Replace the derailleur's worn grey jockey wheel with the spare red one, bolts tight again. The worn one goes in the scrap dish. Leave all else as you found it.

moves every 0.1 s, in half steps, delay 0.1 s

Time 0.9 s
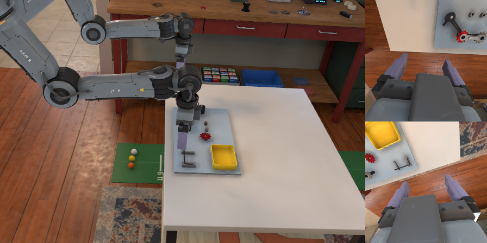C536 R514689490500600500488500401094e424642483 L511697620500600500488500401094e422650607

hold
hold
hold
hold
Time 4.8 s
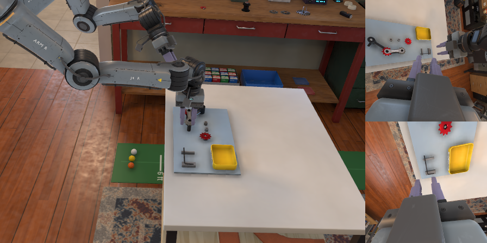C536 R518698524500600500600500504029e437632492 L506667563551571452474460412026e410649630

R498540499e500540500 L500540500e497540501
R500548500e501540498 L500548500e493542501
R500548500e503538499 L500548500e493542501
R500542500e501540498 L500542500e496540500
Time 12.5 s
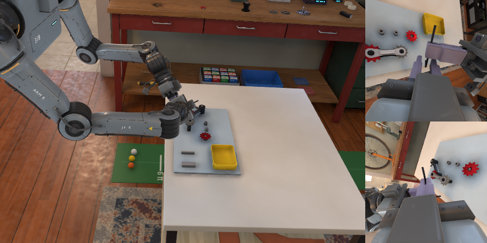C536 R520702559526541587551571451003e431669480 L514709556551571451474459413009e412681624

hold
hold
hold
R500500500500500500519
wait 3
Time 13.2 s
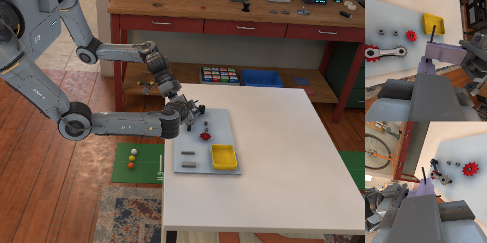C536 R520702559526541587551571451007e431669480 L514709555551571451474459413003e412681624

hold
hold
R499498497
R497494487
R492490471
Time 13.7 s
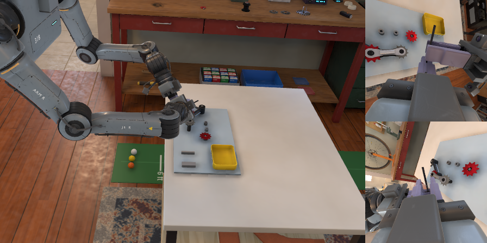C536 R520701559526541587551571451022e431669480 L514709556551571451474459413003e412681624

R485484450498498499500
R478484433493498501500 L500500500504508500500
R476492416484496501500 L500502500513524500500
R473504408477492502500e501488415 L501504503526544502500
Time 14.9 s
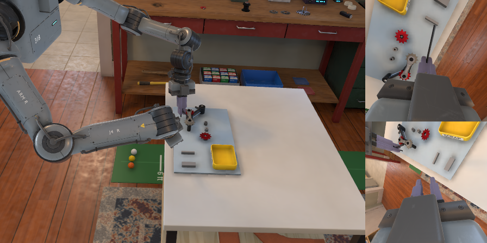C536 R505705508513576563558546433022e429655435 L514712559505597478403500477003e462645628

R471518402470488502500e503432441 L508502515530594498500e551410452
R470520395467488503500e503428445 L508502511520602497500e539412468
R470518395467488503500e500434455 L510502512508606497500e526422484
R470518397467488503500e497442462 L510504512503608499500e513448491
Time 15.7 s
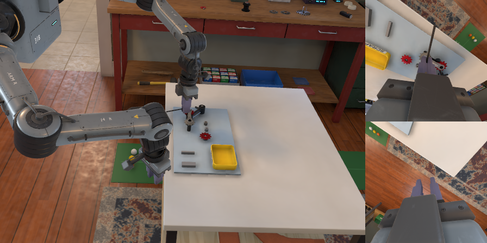C536 R492713464502598522569514429022e429629415 L518713565500600500470500596003e476616618

R475512413471490503500e494470486 L510502507500610500500
R483508437480494503500e497478492 L510502507500610500500
R490506463488496501500e498484495 L512502508500608500500
R497504485e501490498 L510502507500606500500e503484495
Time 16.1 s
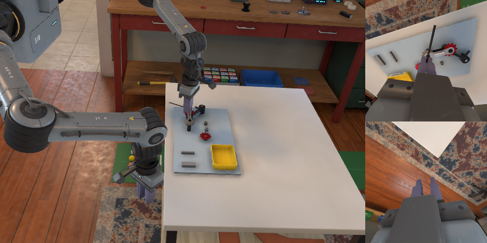C536 R487716445500600501573501432022e427621411 L520714567500600500559500581003e477609615

R499500497 L508502506500606500500
L510502507500608500500
L512502506500606500500
L510502507500602500500
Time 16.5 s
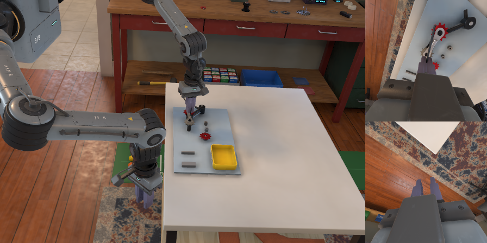C536 R486716444500600500574500433022e427621411 L522714568500600500599500513003e478605612

L508502506500590500500e502490492
L504500505500564500500e504498497
L503502504500540500500
L502500501500518500500
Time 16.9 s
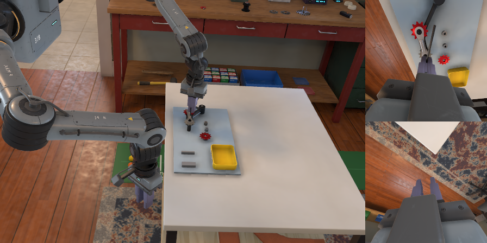C536 R486716444500600500574500433022e427621411 L524715569500600500592500460003e478604611

hold
hold
L500510500500504500500
L498518499500508500500
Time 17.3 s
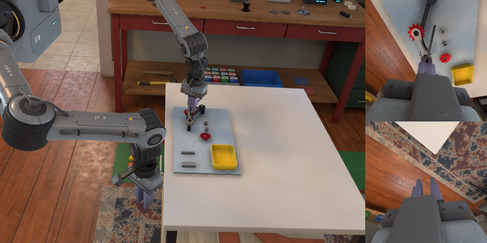C536 R486716444500600500574500433022e427621411 L524715569500600500588500452003e478604611

L499522497500510500500
L500518496500510500500
L500514500500506500500
L501508503500500500500
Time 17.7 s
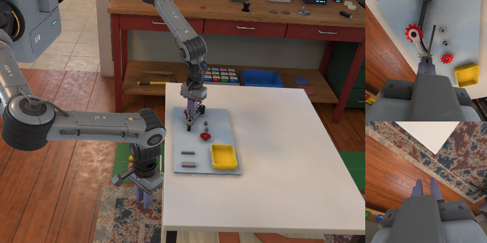C536 R486716444500600500574500433022e427621411 L524719569500600500584500446003e478606609

L498506504500484500500
L497504501500472500500
L499504502
L500506500500498500500
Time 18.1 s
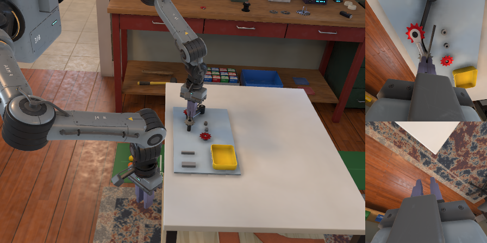C536 R486716444500600500574500433022e427621411 L524720569500600500590500457003e478608610

hold
L500502500
hold
hold
L495502502500454500500
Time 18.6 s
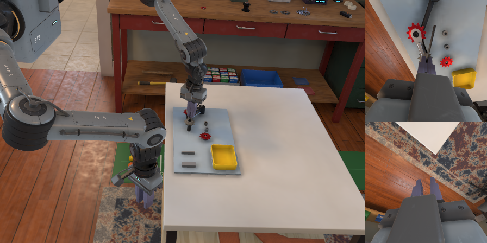C536 R486716444500600500574500433022e427621411 L524721569500600500590500456003e478608609

L492502503500408500500
L490502502500392500500
L489502499500390500500
L490502497500388500500
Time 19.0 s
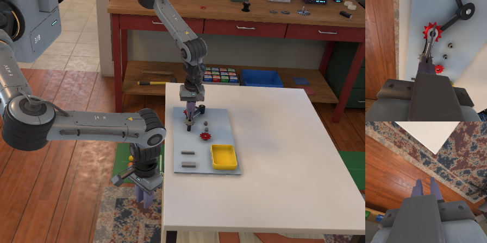C536 R486716444500600500574500433022e427621411 L522721569500600500596500529003e477613614

L491502495499388502500
L492502494499390502500
L493502492500390500500
L496502491500390500500
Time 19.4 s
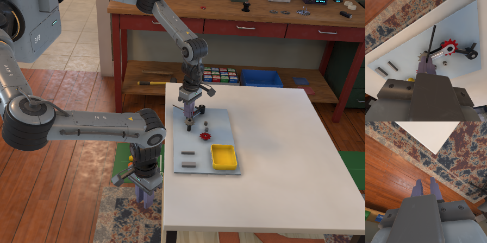C536 R486716444500600500574500433022e427621411 L521721568500600500543500590003e475619616

L497502492500390500500
L500502491500390500500
L500502491500390500500
L503502490497390501500
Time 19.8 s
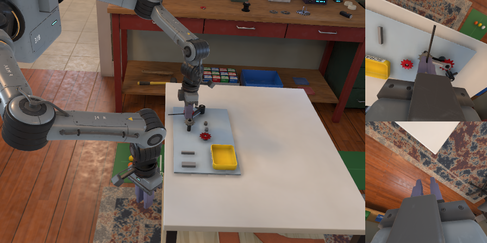C536 R486716444500600500574500433022e427621411 L521721566500600501471499596003e474624615

L505502491497390501500
L505502494500390500500e499512488
R500500500 L507502495500390500500e504498488
L508502497500390500500
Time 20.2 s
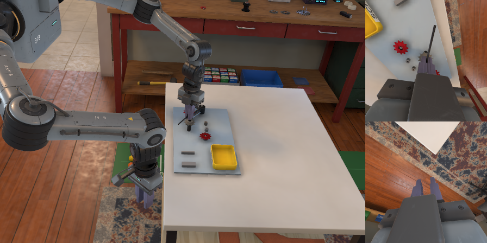C536 R487716444500600500574500433022e427621411 L522721565500600500410500543003e474628614

L510502498500390500500e498504490
L509502500500390500500e500502491
L508502502500392500500e498504495
L507502504500390500500e496506498
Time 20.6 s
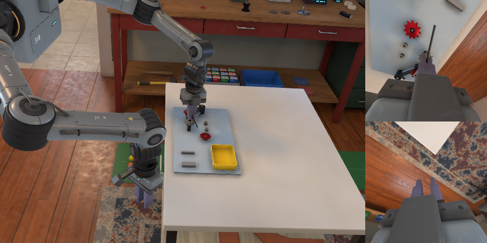C536 R487716444500600500574500433022e427621411 L524721565500600500412500453003e474628611

L506502505500390500500e496508500
L505502507500390500500e498502504
L504502509500390500500e497502505
L502502510500390500500e499500506
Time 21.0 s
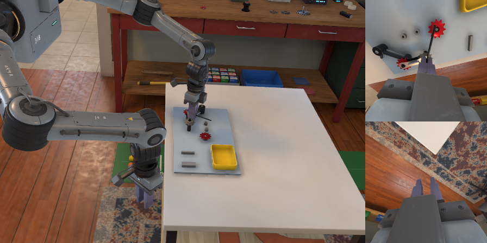C536 R486716444500600500574500433022e427621411 L525721567500600500475500403003e473629612

L500500509501400498500
L500496504
L500490500500506500500e505484503
L500488496499562502500e511468497
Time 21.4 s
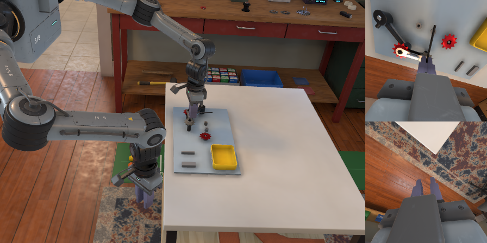C536 R486716444500600500574500433022e427621411 L525720567501600500514500401003e473629613

L499494493500600500500e512468495
L497500489500614500500
L494500490500616500500
L495498493500618500500
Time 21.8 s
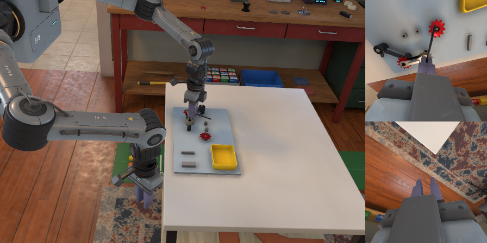C536 R486716444500600500574500433022e427621411 L525719566500600500438500421003e475623612

L492500494500618500500
L491500495500616500500
L490500497500616500500e504470500
L491500500500618500500e505466498
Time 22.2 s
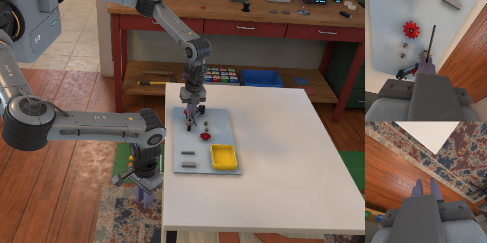C536 R486716444500600500574500433022e427621411 L523719565500600500400500499003e476618612

L490500502500618500500e504472502
L491500504500616500500e503480504
L493498505500616500500e504478500
L495500506500618500500e505470496
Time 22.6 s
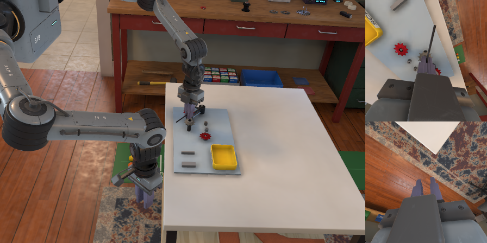C536 R486716444500600500574500433022e427621411 L521719566500600500436500577003e477612612

L495500509500618500500
L499498511500616500500
L501500512500616500500
L502500510500616500500
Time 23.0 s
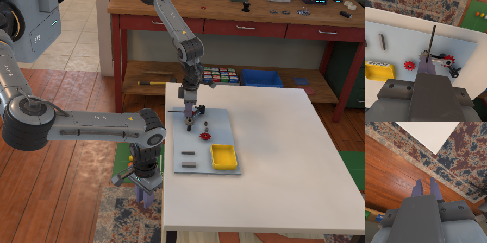C536 R486716444500600500574500433022e427621411 L520719567500600500508500600003e478607611

L503500508500614500500e501490498
L506498505500612500500
L507502508500610500500e501496498
L509500505500612500500e501506503
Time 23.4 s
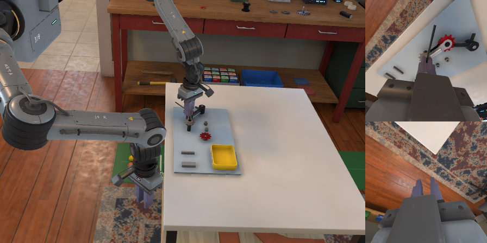C536 R486716444500600500574500433022e427621411 L522719569500600500586500550003e478603609

L509500505500612500500e501508503
L511498501500612500500e499502497
L508500497499610502500e503508495
L506500496500582500500
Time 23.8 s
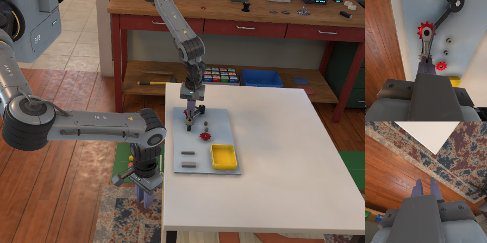C536 R486716444500600500574500433022e427621411 L523719570500600500595500469003e478604609

L504500500500538500500e501504498
hold
L500502500e497510505
L500502500e500512504
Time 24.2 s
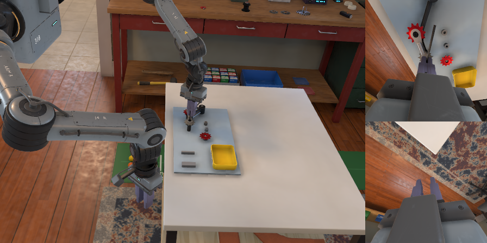C536 R486716444500600500574500433022e427621411 L524719569500600500589500453003e478605609

L500506500500496500500e499510502
L499506502500488500500
L497508501500478500500
L497506501500480500500
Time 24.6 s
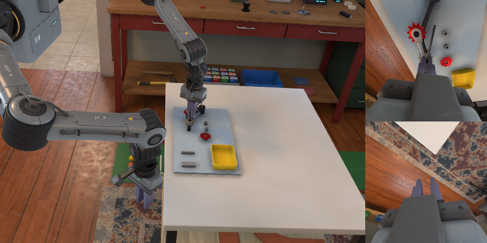C536 R486716444500600500574500433022e427621411 L524721569500600500592500462003e478608610

hold
hold
L495502502500450500500
L490502502500402500500
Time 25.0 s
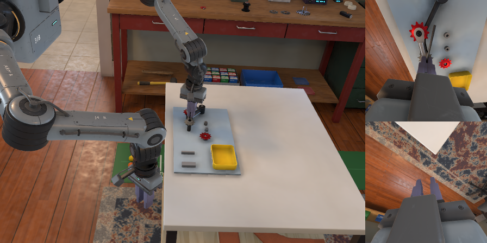C536 R486716444500600500574500433022e427621411 L523721570500600500598500479003e478609611

L489502499500384500500
L490502497500382500500
L491502495500382500500
L492502494499382502500
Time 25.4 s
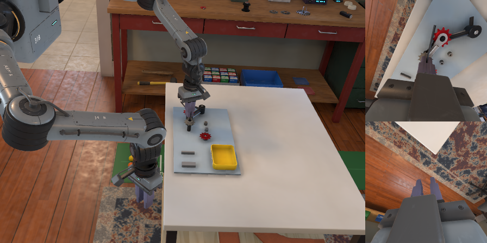C536 R486716444500600500574500433022e427621411 L521721569501600500578499562003e476615615

L493502492499384502500
L496502491500382500500
L498502490500382500500
L500502491500382500500
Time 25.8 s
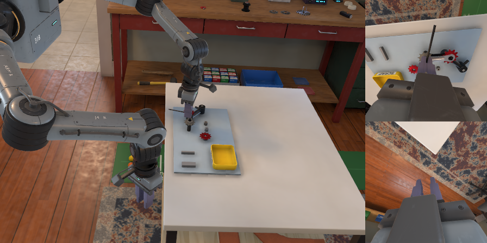C536 R486716444500600500574500433022e427621411 L521721567500600500501500600003e475622616

L503502490500384500500
L505502491498384499500
L506502492498382499500e497516492
L507502495498382499500e500510491
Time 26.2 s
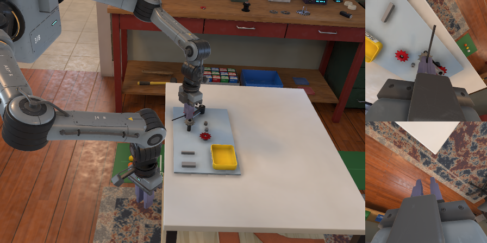C536 R486716444500600500574500433022e427621411 L521721565500600500431500573003e474626615

L509502496500384500500e499508488
L510502498500384500500e499508488
L509502500500382500500e500504491
L510502503500382500500e499504493
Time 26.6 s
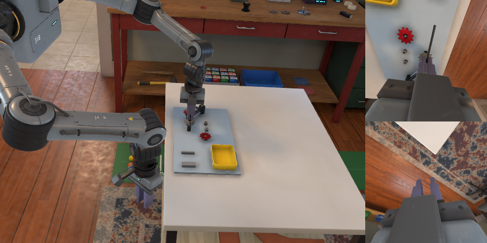C536 R487716444500600500574500433022e427621411 L523721565500600500402500482003e474628612

L509502505500384500500e498504495
L508502506500384500500e496508498
L505502507500384500500e499504502
L504502509500382500500e498504504
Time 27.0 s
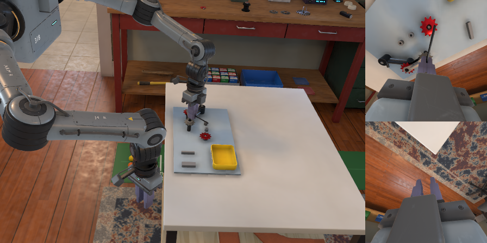C536 R486716444500600500574500433022e427621411 L525721566500600500442500418003e473629611

L502502510501382498500e499500506
L500500509501394498500e497504510
L500496504e499502506
L500490500500504500500e505486503
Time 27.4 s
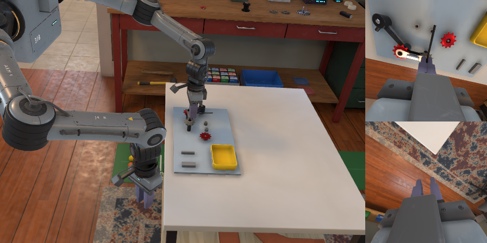C536 R486716444500600500574500433022e427621411 L525721568501600500519500402003e473630613

L500490496499560502500e511470497
L499494493499600502500e511470492
L497498489500616500500
L494500490501616498500
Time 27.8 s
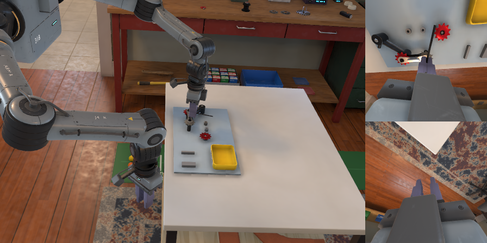C536 R487716444500600500574500433022e427621411 L525719566500600500457500410003e475624612

L493500492500616500500
L492500494500618500500e510472494
L494500495500618500500
L490498497500618500500
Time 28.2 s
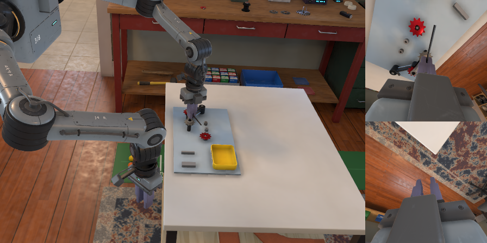C536 R486716444500600500574500433022e427621411 L523719565500600500403500477003e476618611

L489500499500616500500
L491500504500616500500
L491500504500618500500
L493498505500618500500
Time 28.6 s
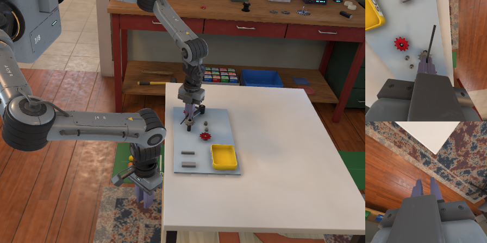C536 R486716444500600500574500433022e427621411 L522719565500600500414500552003e477614612

L495500506500616500500
L495500509500616500500
L497500510500618500500e502464492
L501500512500618500500
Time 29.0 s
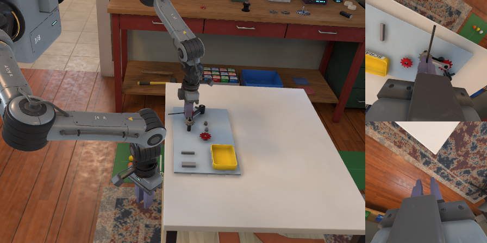C536 R486716444500600500574500433022e427621411 L520719567500600500486500599003e478608611

L504500509500614500500e502480492
L504500509500612500500e498496504
L505498507500612500500e502496501
L507500508500612500500e503496499
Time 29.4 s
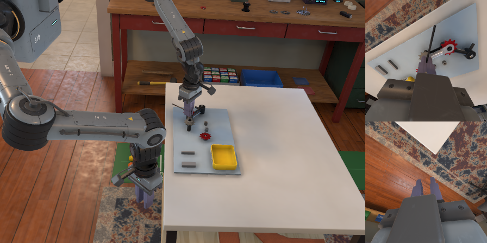C536 R486716444500600500574500433022e427621411 L521719569500600500574500567003e478603610

L509500505500612500500e502498496
L508500502500612500500e504504497
L509500500500612500500e501508498
L509500500500610500500e502506496
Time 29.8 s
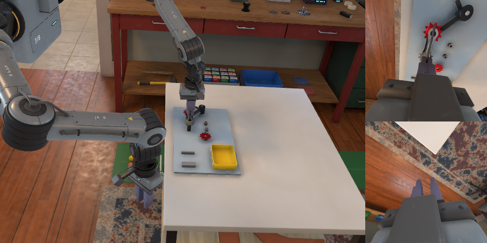C536 R487716444500600500574500433022e427621411 L523719570500600500599500489003e478604609

L507500499500582500500e502498492
L504500497500538500500
Le499506502
L500502500
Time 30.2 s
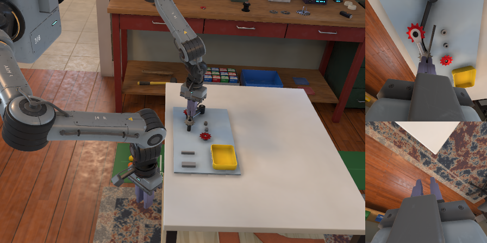C536 R486716444500600500574500433022e427621411 L524719569500600500588500453003e478604608

L501504503500498500500e499512506
L499504502500496500500
L499506502500488500500
L498506499500478500500
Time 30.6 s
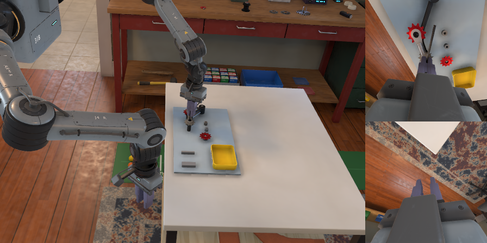C536 R486716444500600500574500433022e427621411 L524720570500600500590500457003e478606609

L498508499500480500500
L498508499500490500500
hold
hold
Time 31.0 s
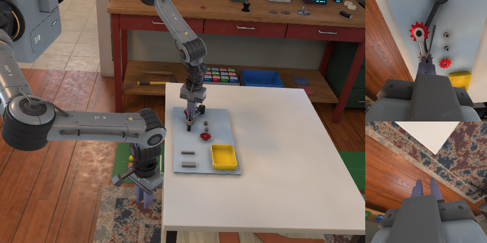C536 R486716444500600500574500433022e427621411 L524721569500600500594500466003e478607610

L495502502500452500500
L490502502500402500500
L489502499500384500500
L490502497500382500500
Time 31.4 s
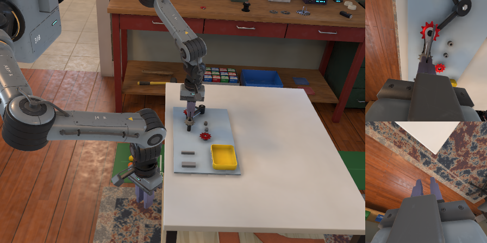C536 R486716444500600500574500433022e427621411 L523721570500600500599500511003e478610612

L491502495500382500500
L492502494499382502500
L493502492499382502500
L496502491500382500500
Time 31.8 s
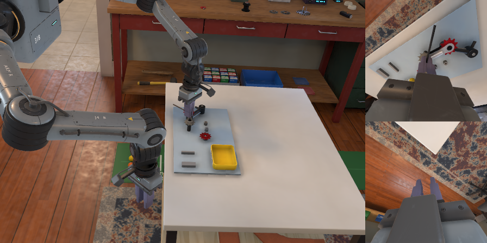C536 R486716444500600500574500433022e427621411 L521721568500600500554500584003e476616615

L498502490500382500500
L500502491500382500500
L503502490498384499500
L505502491498384499500
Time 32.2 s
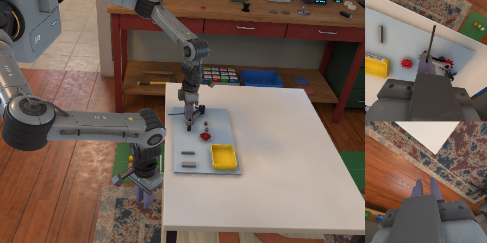C536 R486716444500600500574500433022e427621411 L521721566500600501469499595003e475623615

L506502492500382500500e497516487
L508502493500382500500
L509502496500382500500e497514489
L510502498498384499500e499508493
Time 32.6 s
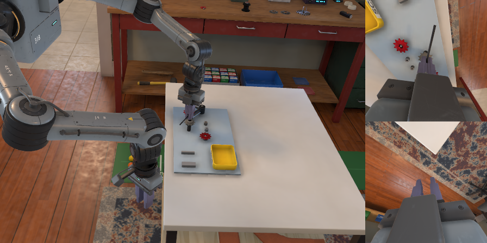C536 R486716444500600500574500433022e427621411 L522721565500600500403500525003e474628613

L509502500498384499500e503498495
L510502503500384500500e498504495
L509502505500382500500e500502496
L508502506500382500500e499504497
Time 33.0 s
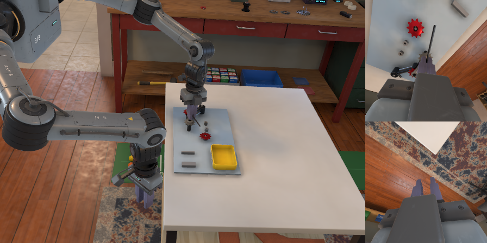C536 R486716444500600500574500433022e427621411 L524720565500600500419500441003e474628612

L505502507500384500500e500502500
L504502509500384500500e498504504
L502502510500384500500e499502506
L500500509500394500500e498504508
